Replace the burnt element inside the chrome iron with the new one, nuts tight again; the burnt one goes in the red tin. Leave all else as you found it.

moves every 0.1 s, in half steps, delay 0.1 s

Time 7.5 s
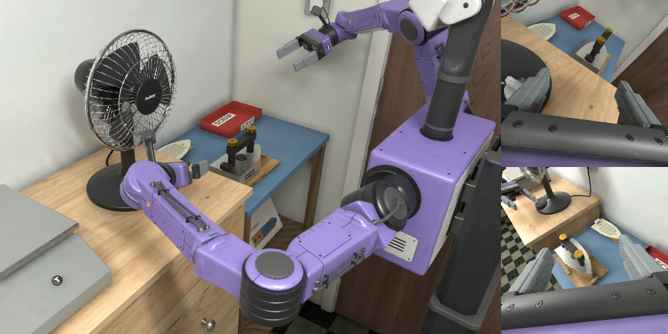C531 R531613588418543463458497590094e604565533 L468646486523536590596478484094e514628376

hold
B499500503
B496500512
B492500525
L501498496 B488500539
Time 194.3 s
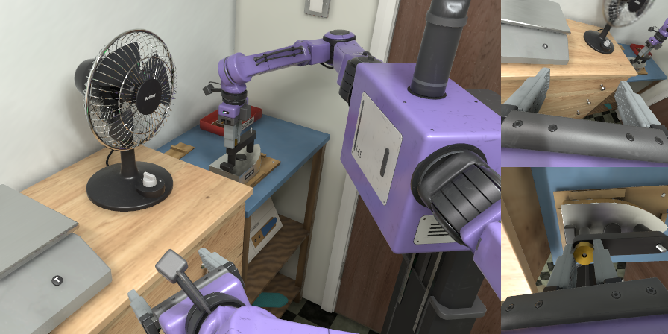C531 R494661545500600500549500587027e568600585 L479614364453536581580478556094e588596318

R500502500500658500500
R500502500500656500500
R500502500500656500500
R500502498500656498500
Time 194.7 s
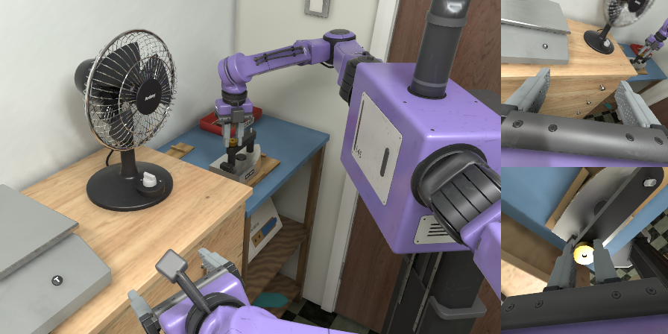C531 R494662545500600500598500522027e568600585 L479614364453536581580478556094e588596318

R500502498500656498500
R500502498500656500500
R500502498500658500500e498490500 Le500502500
R500502498500658500500
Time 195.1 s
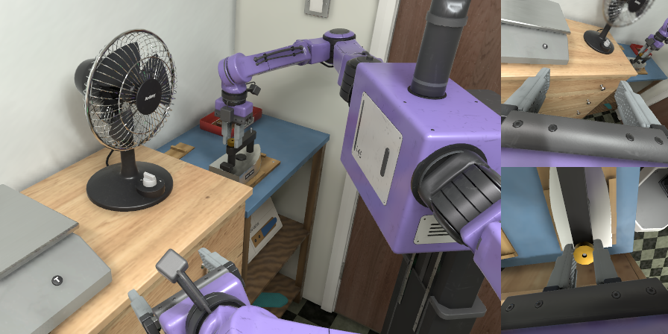C531 R495662545500600500582500443027e568599585 L479614365453536581580478556094e588596318

R500502500500658500500
R500502500500656500500
R500502500500656500500
R500502500498656500500
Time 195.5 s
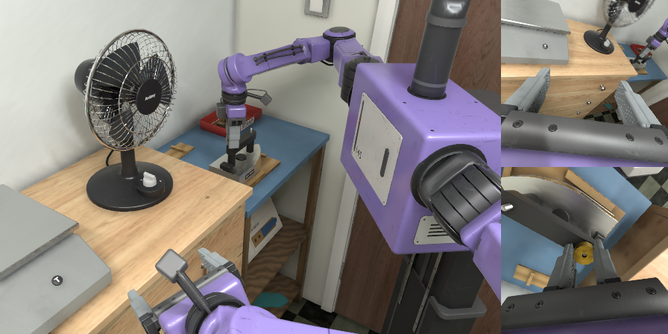C531 R495662545500600500512500401027e567598585 L479614364453536581580478556094e588596318

R500502500498656500500
R500502500500656500500
R500502500500658500500
R500502500500658500500
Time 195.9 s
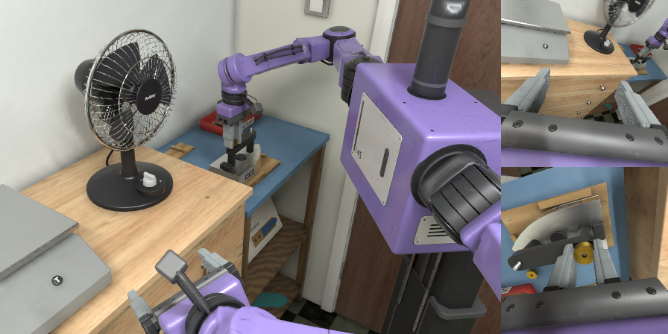C531 R495662545500600500435500424027e567598585 L479614364453536581580478556094e588596318

R500502500500636500500
R500502500500600500500
R500502500500560500500
R500502500500530500500
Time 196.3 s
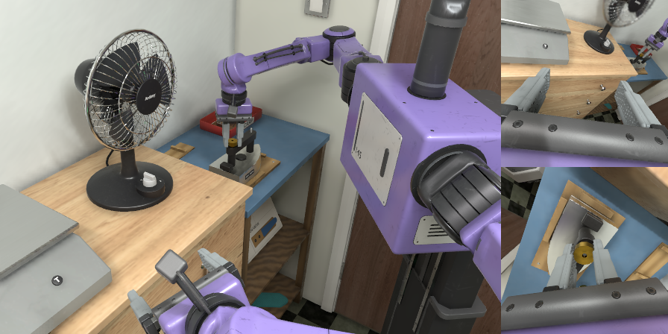C531 R495662545500600500401500488027e567597585 L479614364453536581580478556094e588596318

hold
hold
hold
hold
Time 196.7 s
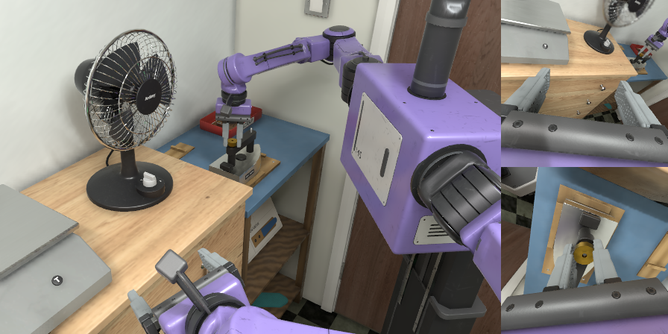C531 R495662545500600500400500502027e567597585 L479614364453536581580478556094e588596318

R500502500500500500515
hold
hold
hold
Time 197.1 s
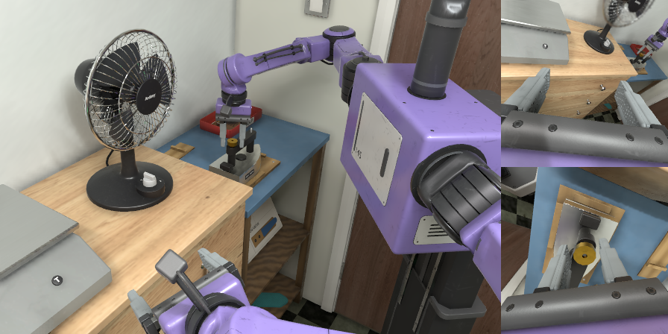C531 R495662545500600500400500502042e567597585 L479614364453536581580478556094e588596318

R500498500500494500500
R500498500500472500500
R500498500500442500500
R500500500500406500500
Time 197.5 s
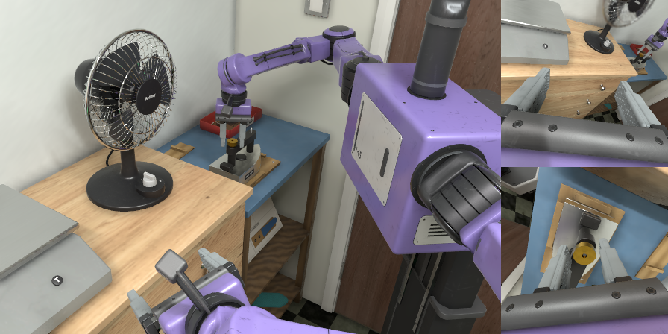C531 R495662545500600500400500495042e567598585 L479614364453536581580478556094e588596318

R500500500500380500500
R500500500500366500500
R500500500500358500500e500498502
R500500500500356500500
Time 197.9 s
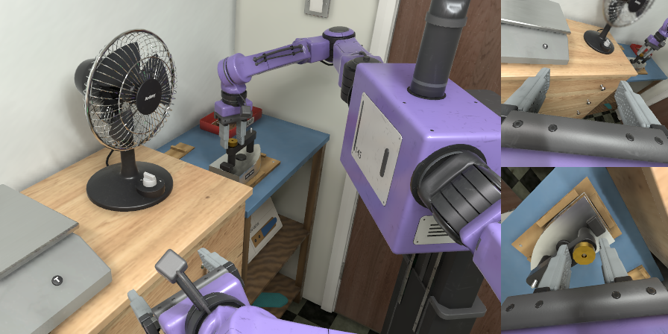C531 R494662545500600500421500439042e567598585 L479614364453536581580478556094e588596318

R500500500500354500500
R500500500500354500500
R500500500500354500500
R500500502500354500500
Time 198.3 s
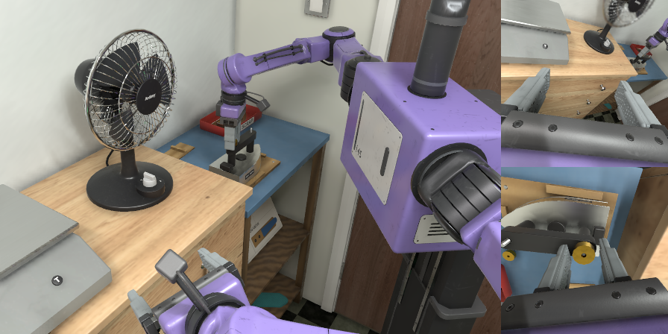C531 R494662545500600500487500401042e567598585 L479614364453536581580478556094e588596318

R500500502500354500500
R500500502500354500500
R500500500500354500500
R500500500500354500500
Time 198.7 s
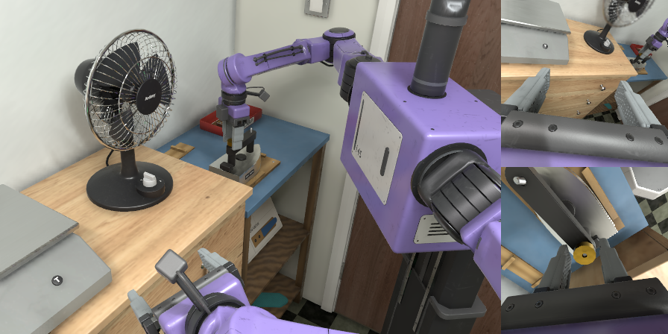C531 R494662545500600500560500420042e567599585 L479614364453536581580478556094e588596318

R500500500500354500500
R500500500500354500500
R500500500500356500500
R500500500500356500500
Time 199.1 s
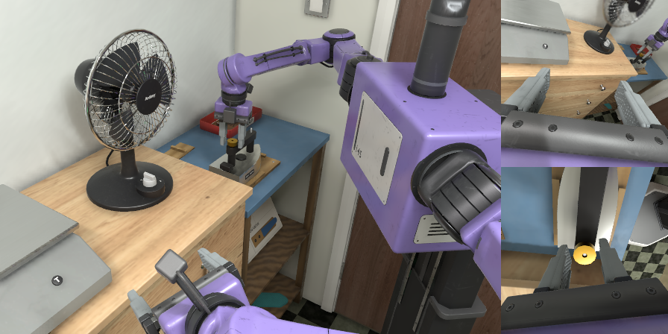C531 R494662545500600500599500485042e568599585 L479614364453536581580478556094e588596318

R500500500500358500500
R500500500500378500500
R500500500500404500500e500496502
R500498500500440502500
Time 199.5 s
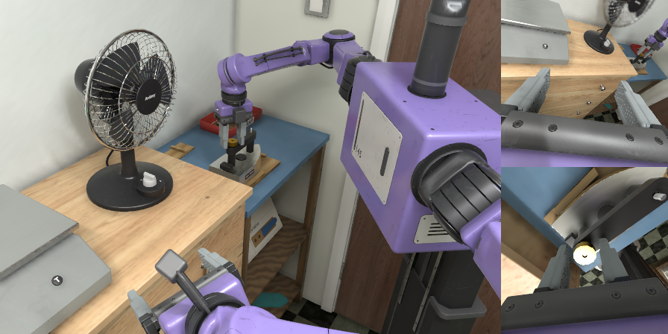C531 R494662545500600500584500554042e567600585 L479614364453536581580478556094e588596318

R500498500500468502500
hold
hold
hold
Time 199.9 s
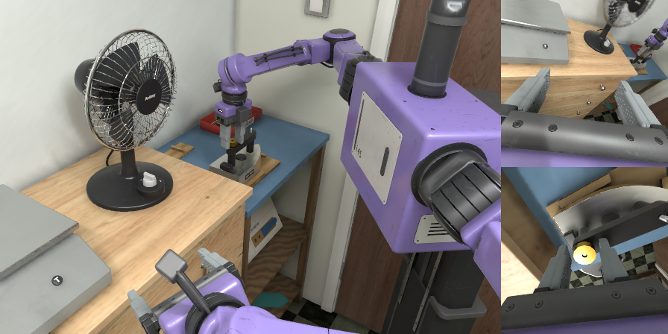C531 R494662545499600500572500569042e568600585 L479614364453536581580478556094e588596318

R500500500500500500460
R500500500500500500460
R502500500500500500467
hold
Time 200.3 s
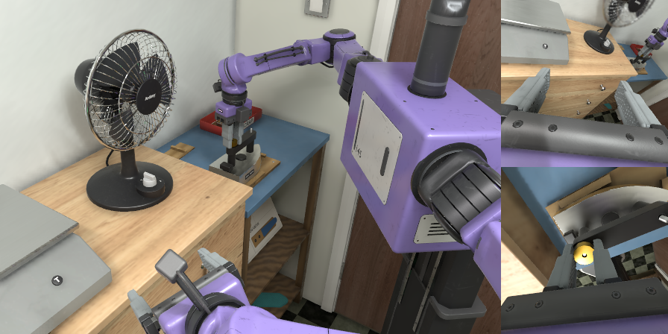C531 R494662545499600500572500570027e568600585 L479614365453536581580478556094e588596318

R500500500500504500500
R500500500500528500500
R500500500500558500500
R500500500500592500500
R500500500500618500500
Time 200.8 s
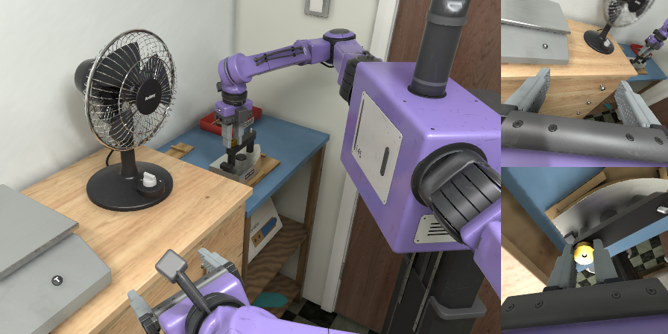C531 R494662545499600501582500557027e568599585 L479614364453536581580478556094e588596318

R500502500500634500500
R500502500500640500500
R500502500498644500500
R500502500498644500500
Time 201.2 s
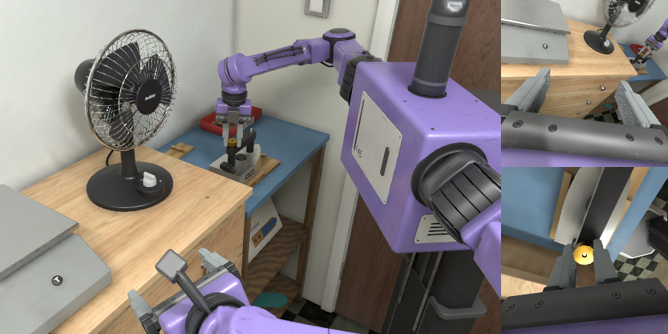C531 R494662545500600501600500491027e568599585 L479614364453536581580478556094e588596318

R500502500498646500500
R500502500498646500500
R500502500498646500500
R500502500498646500500
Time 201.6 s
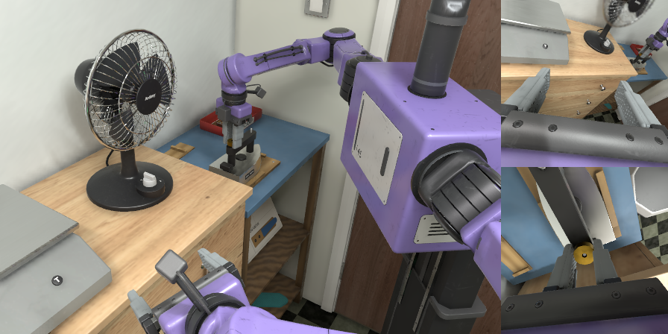C531 R495662545500600501565500424027e568599585 L479614364453536581580478556094e588596318

R500502500500644500500
R500500500500644500500
R500500500500644500500
R500502500500646500500
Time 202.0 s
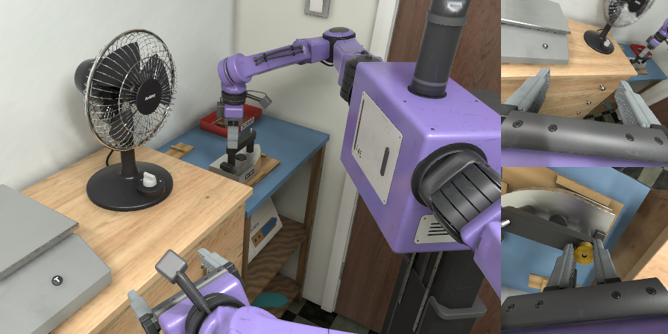C531 R495662545500600500493500400027e567598585 L479614364453536581580478556094e588596318

R500500500500646500500
R500500500500646500500
R500500500500646500500
R500500500500642500500e500490500 Le500502500
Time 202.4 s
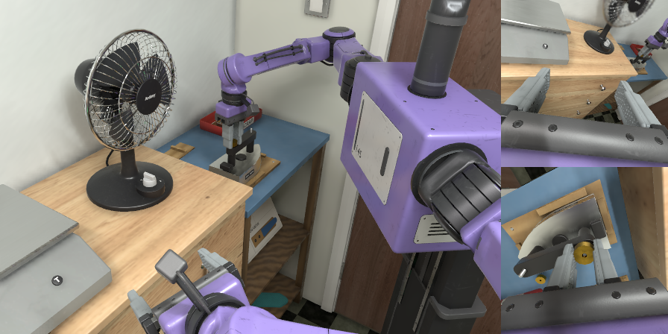C531 R495662545500600500426500433027e567598585 L479614364453536581580478556094e588596318

R500500500500622500500
R500500500500598500500
R500500500500566500500
R498500500500538500515
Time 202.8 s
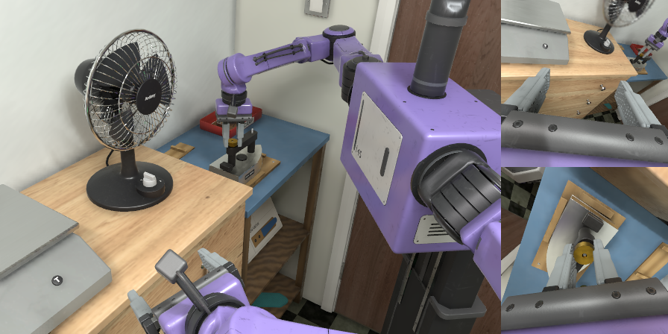C531 R495662545500600500401500488028e567597585 L479614364453536581580478556094e588596318

hold
hold
hold
R502500500
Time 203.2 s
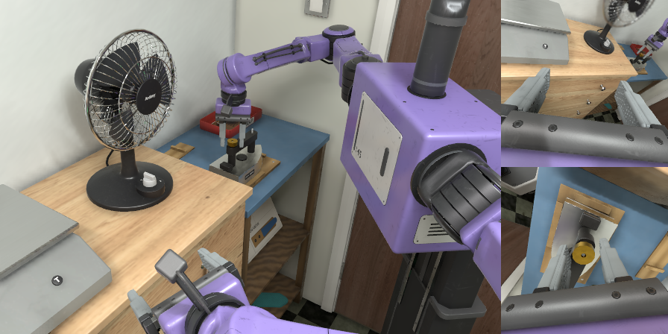C531 R494662545500600500400500499043e567597585 L479614364453536581580478556094e588596318

hold
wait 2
R500488500
R500474502
R501454504500494500500
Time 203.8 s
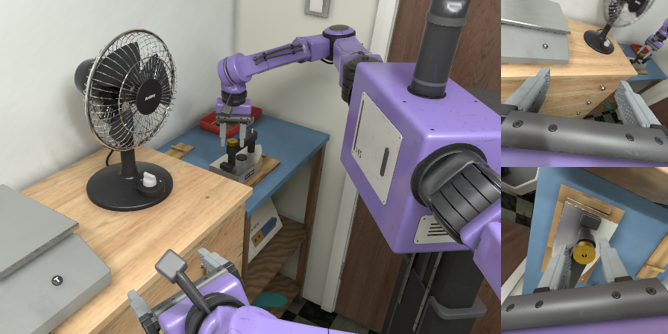C531 R495661545500600500400500499043e567597585 L479614364453536581580478556094e588596318

R500442512500484500500
R500446533500472500500
R502460557500462500500
R501484583500450500500
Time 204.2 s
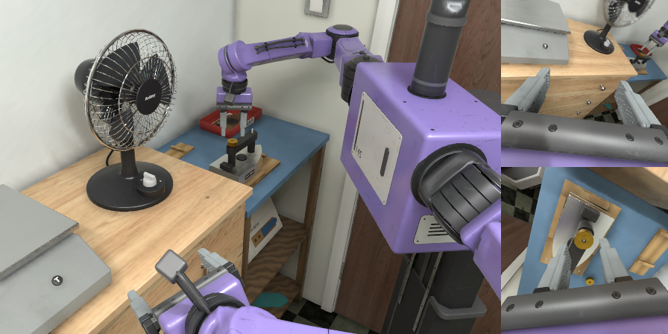C531 R495653547500600500400500491043e569597585 L479614364453536581580478556094e588596318

R503504603500440500500
R503522615500434500500
R504532619500430500500
R506542619500430500500
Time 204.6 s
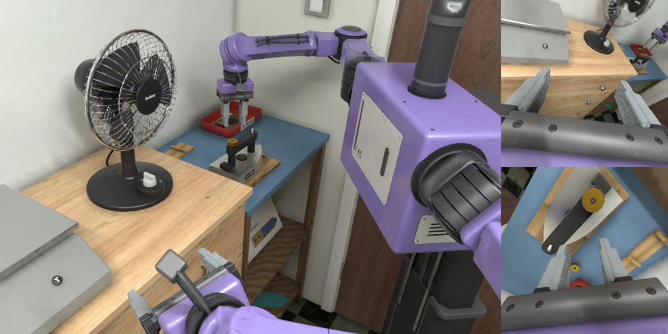C531 R495653563500600500408500461043e575597585 L479614364454536581580478556094e588596318

R504546617500430502503
R505554615502430502500
R505560611502428502500
R503570605502428500500
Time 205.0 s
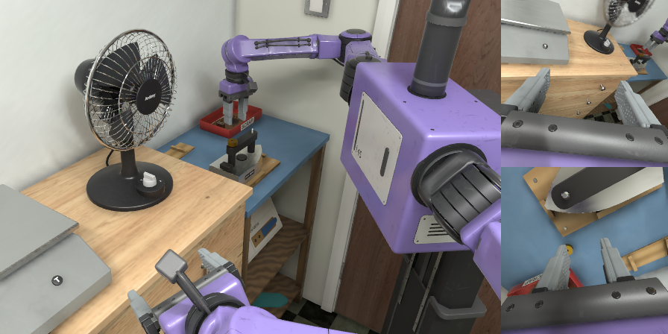C531 R495661581500600499429500430046e579599585 L479614364453536581580478556094e588596318

R504578597502430500500
R503586581500432500500
R502588563500438502500
R501574540502450502500
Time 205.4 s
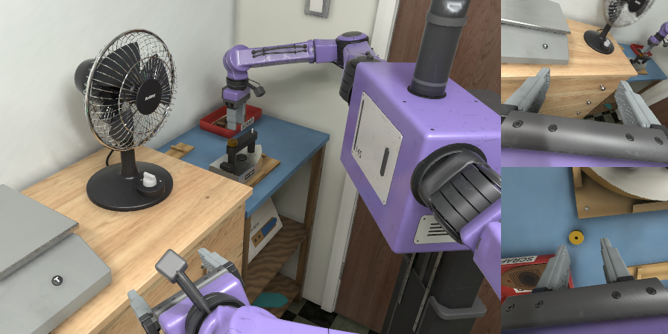C531 R496673595501600499459500409046e578601585 L479614365453536581580478556094e588596318

R500556520502464502500
R500534508502478502500
hold
hold
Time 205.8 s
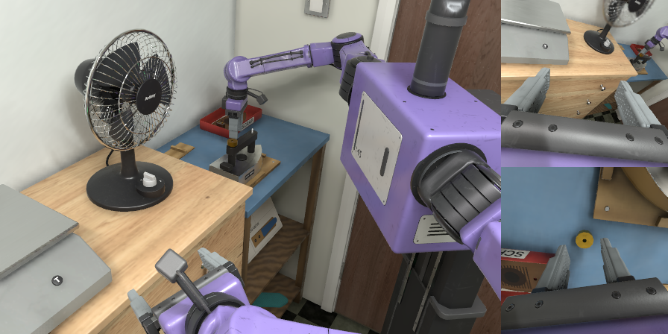C531 R496682599500600500478500403046e575602585 L479614365453536581580478556094e588596318

hold
hold
hold
R500512498
R500526498500500500497
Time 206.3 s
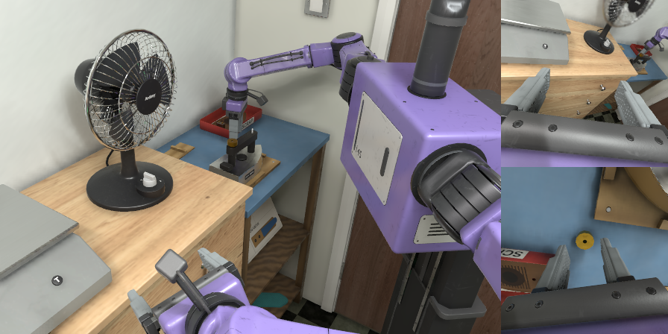C531 R496682599500600500479500402046e575602585 L479614365453536581580478556094e588596318

R500540498
R500548500
R500546500
R500540502
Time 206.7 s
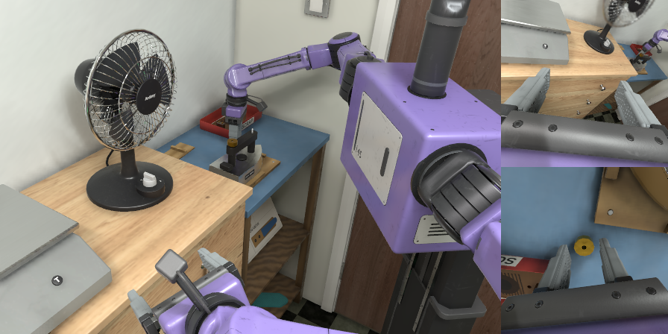C531 R496688599500600500479500402043e573602585 L479614364453536581580478556094e588596318

R500526500
hold
R500506500
hold
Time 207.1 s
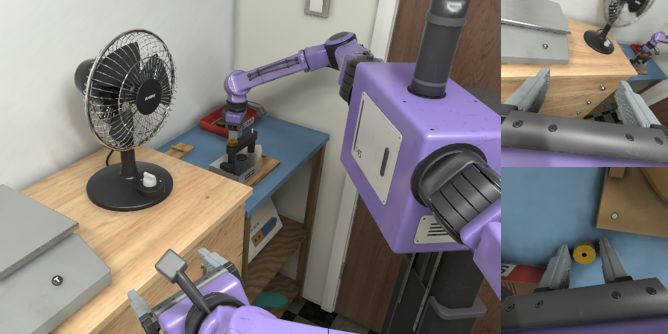C531 R496692599500600500479500402043e571602585 L479614365453536581580478556094e588596318

hold
R502500500500500500460
R500500500500500500460
R500500500500500500472
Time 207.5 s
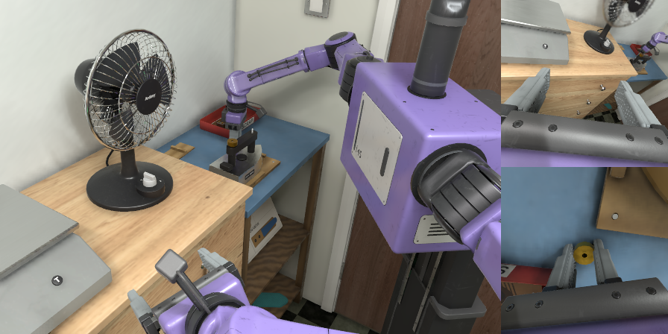C531 R496692599500600500479500402027e571602585 L479614365453536581580478556094e588596318

hold
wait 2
R500484500
R500468500
R500442500500496500500
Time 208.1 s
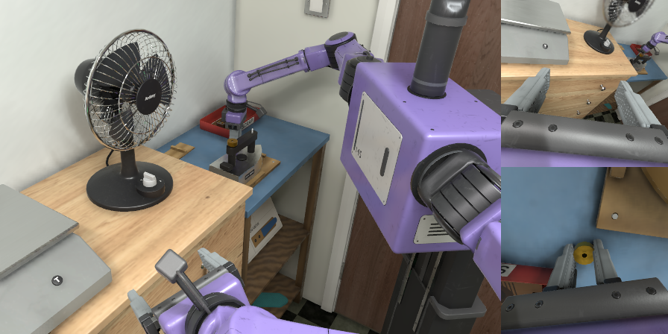C531 R496692599500600500479500402027e571602585 L478614365453536581580478556094e588596318

R500424498500488500500
R501422496500460500500
R503432493500430500500
R506442489500404498500
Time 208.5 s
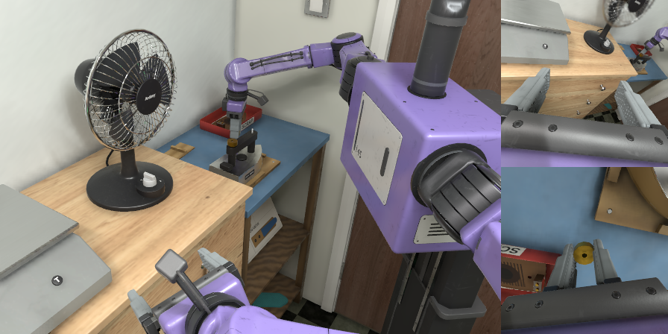C531 R496681599500600500489500401027e575602585 L479614364453536581580478556094e588596318

R508448486500390498500
R510450480500386500500
R512454477500384500500
R513454473500382500500
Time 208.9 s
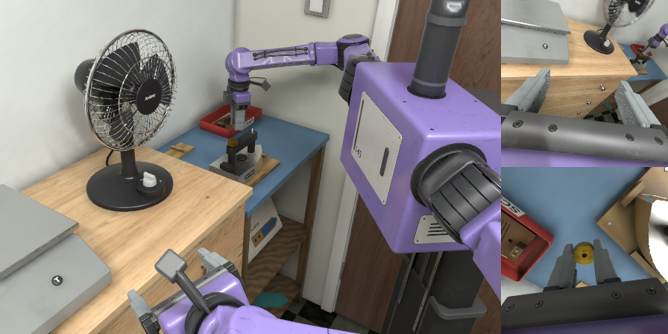C531 R497673596500600500545500410027e579602585 L478614365454536581580478556094e588596318

R515456471500382500500
R515458469500382500500
R516460468500382500500
R516462466500382500500
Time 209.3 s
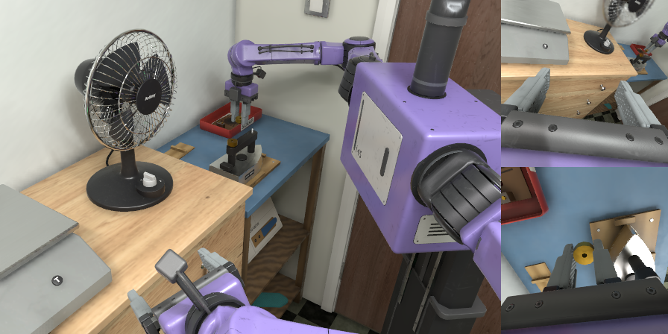C531 R499666592500600500589500454027e582604584 L479614365454536581580478556094e588596318

R516462466500382500500
R518462464500384500500
R518464464500382500500
R517464462500382500500e513522493
